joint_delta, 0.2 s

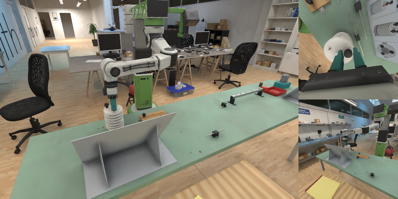R joints -2 82 91 79 -82 -87 14, 745 -352 194, 0 -1 -100, 100 -3 0, 31. Torso joints 509. Base. Camera 1511 -353 616, -86 23 -45, 26 97 0

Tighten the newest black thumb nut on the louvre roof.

R500490485503515486219500 B500500500
